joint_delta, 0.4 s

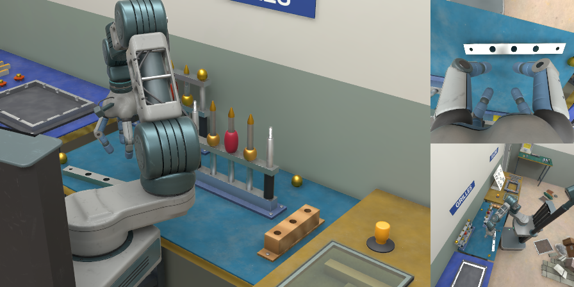R joints 37 -83 29 97 0 54 4, 475 197 901, -1 -1 -100, 74 67 -1, 66, tips 0 -42 157, 42 0 157, 0 42 157, -42 0 158. Torso joints 582. Base. Camera -829 -721 1709, 80 40 -45, 45 -90 -1

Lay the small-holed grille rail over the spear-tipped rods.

R466502553489498454533501i500500500m500500500r500500500 B500500500
